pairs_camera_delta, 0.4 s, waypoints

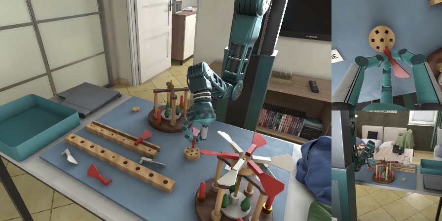R 114 107 799, -8 86 51, -26 -51 82, 4, tips 0 -6 151, 17 10 152, -5 3 151. Base. Camera 566, 1 -86 -52

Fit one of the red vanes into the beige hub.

position x=+0 y=+4 z=+3 rotation rx=+0.1 ry=+0.0 rz=+0.0 grip=+35 thumb thumb_x=+0 thumb_y=+29 thumb_z=-22 index index_x=-40 index_y=-23 index_z=-34 middle middle_x=+35 middle_y=-20 middle_z=-37 | base forward=+0 left=+0 turn_left=+0.0
